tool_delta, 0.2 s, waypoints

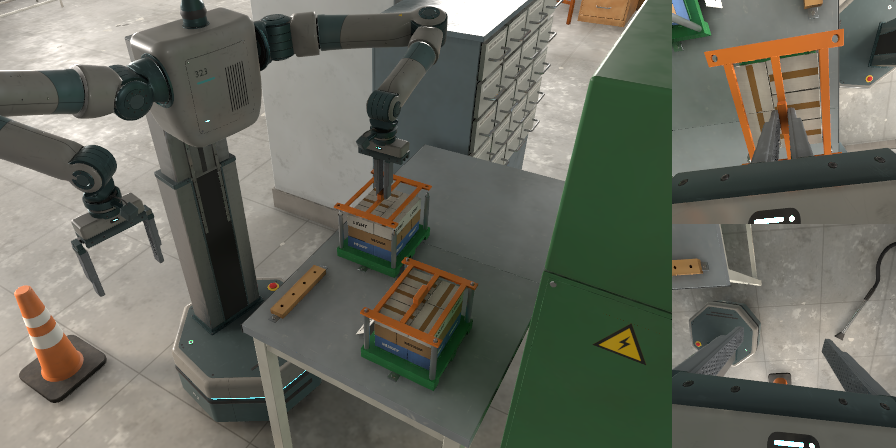R -474 787 883, 0 100 0, -71 0 -71, 128. L 92 880 1284, 1 100 0, -84 0 55, 13. Base. Camera 1070, -3 61 79, 100 4 0

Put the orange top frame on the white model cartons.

R500499500500500500500 L500498503500500500487 B500500500
